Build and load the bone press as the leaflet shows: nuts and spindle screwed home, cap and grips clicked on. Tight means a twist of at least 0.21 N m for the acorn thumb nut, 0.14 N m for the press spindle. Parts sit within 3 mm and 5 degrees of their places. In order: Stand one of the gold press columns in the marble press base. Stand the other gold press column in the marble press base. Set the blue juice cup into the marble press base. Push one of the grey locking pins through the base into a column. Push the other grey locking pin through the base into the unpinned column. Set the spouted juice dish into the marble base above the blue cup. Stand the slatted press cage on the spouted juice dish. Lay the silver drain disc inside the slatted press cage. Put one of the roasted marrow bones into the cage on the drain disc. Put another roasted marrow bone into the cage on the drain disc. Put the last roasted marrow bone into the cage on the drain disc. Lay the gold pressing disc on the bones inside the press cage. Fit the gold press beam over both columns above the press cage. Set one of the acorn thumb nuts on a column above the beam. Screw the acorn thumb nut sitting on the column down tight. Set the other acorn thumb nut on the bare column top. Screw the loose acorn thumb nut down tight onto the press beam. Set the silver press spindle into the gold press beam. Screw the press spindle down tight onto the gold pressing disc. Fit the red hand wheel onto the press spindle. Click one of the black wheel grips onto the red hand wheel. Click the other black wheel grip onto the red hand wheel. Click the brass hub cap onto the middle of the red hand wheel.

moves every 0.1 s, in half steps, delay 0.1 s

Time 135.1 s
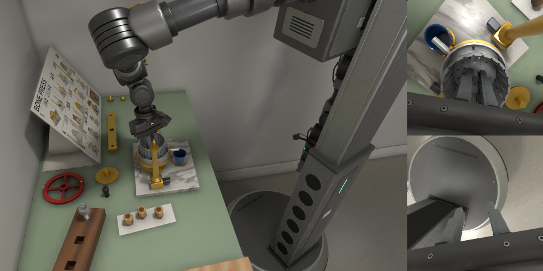C542 R631766494479597489542519589040e652636510 L468682430513598485426500433011e460569399

hold
hold
hold
hold
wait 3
L500478500
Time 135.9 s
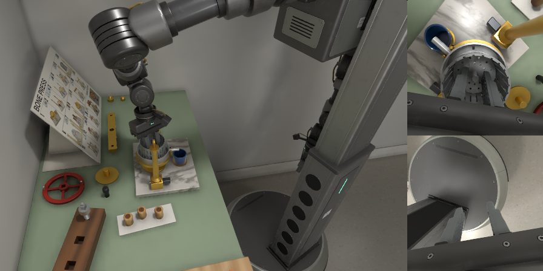C542 R631766494479597489542519589040e652636510 L468682430513598485426500433024e460569399

L500454500
L500438500
L499434497
L481432485
L461436468502500501520
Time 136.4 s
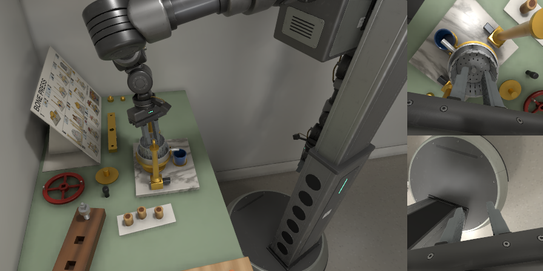C542 R631766494479597489542519589040e652636510 L468668430513598485426500433024e460562394

L443460448505498503500
L433488429505498503500
L437510416506498506500
L449524409506498506500
L472536406506500506500
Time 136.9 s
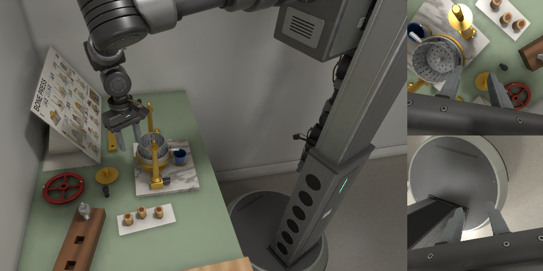C542 R631766494479597489542519589040e652636510 L451664410510599490427500432044e464550380

L495544407506500506500
L522548410507498507500
L545548422507498507500
L564548432506498506500
L577546445506498506500
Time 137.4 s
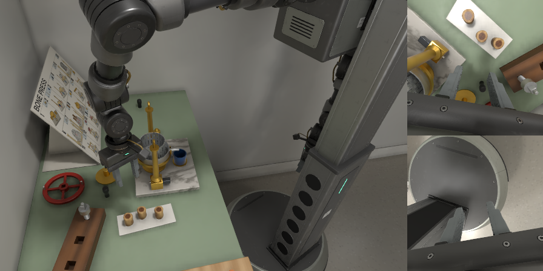C542 R631766494479597489542519589040e652636510 L456675389505600495427500431044e467547375

L584542456506498506500
L583538465506498506500
L570530476
L549522486503500502500
L527512495
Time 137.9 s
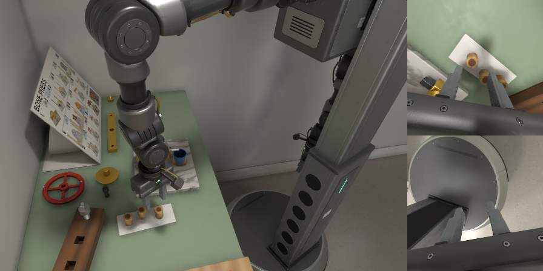C542 R631766494479597489542519589040e652636510 L477686379501600500428500430044e469554374

hold
hold
hold
L500520500
L499538502501500503500
L501544503
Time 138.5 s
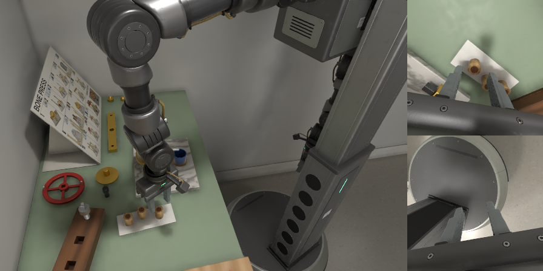C542 R631766494479597489542519589040e652636510 L479689379500600500428500430044e469558376

L500536500
L500522500e496520514
Re500500500
hold
L501498498498500499460
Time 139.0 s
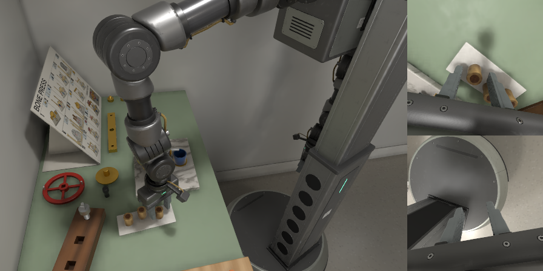C542 R631766494479597489542519589040e653636510 L478696380499600500428500430044e468564378

L501500498500500500460
L500500500500500500460
L501500498500500500464
hold
hold
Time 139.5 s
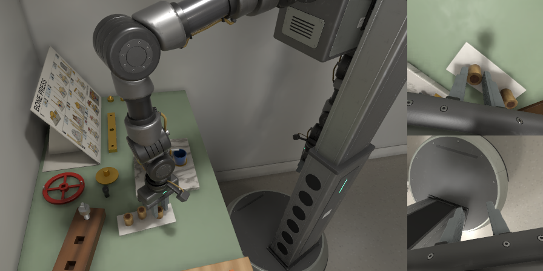C542 R631766494479597489542519589040e652636510 L478696379500600500428500430025e468564378

hold
hold
L499476502
L495448504500496500500
L484424511500480500500
L470412521500466500500
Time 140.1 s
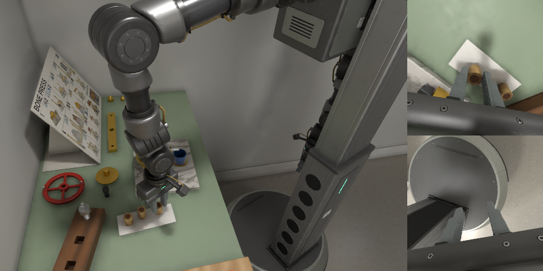C542 R631766494479597489542519589040e652636510 L477686380499600500433500426025e468554375

L459408531501460498500
L453412541501458498500
L450416553500456500500
L452424564500456500500
L457436579500456500500
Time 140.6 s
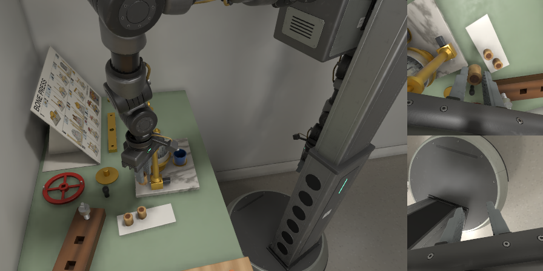C542 R631766494479597489542519589040e652636510 L466665390499600500462500407025e471537369

L464448591498456499500
L476468601498456499500
L489488607500456500500
L504508606500458500500
L516524595500460500500
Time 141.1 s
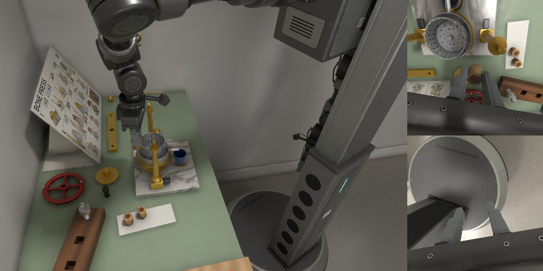C542 R631766494479597489542519589040e652636510 L459655416499600500502500400025e469540373

L522530573500470500500
L521528546500484500500
L512516522
L504506505500498500500
hold
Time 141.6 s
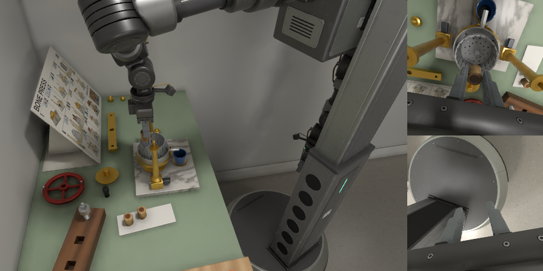C542 R631766494479597489542519589040e652636510 L463661430499600499521500402025e463553383

hold
L502514501
L502528501
L502538501
L500538500502500501500
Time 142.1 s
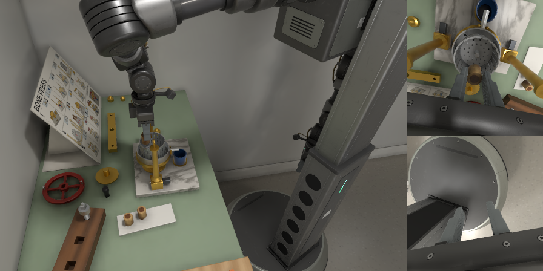C542 R631766494479597489542519589040e652636510 L464666430500600499521499402025e463555384

L500540500
L500538500
L501536498
L500530500
L500518500
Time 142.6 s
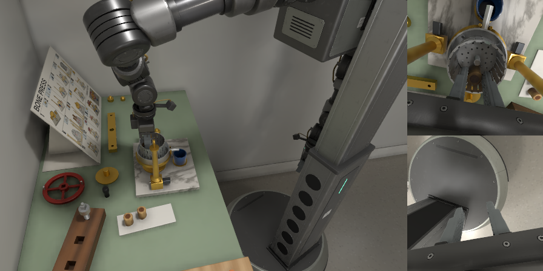C542 R631766494479597489542519589040e652636510 L463677430500600500521500402025e463562387

hold
hold
L500500500500500500510
L500500500500500500505
hold
hold
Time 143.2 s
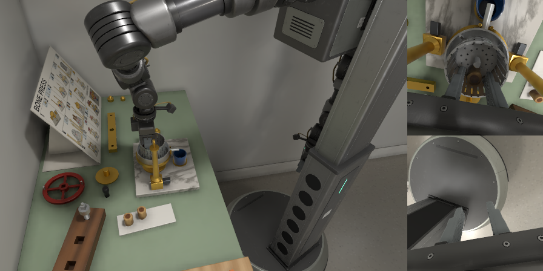C542 R631766494479597489542519589040e652636510 L464678430499600500521500402035e463562387

hold
hold
L500476500
L500452500
L498438499
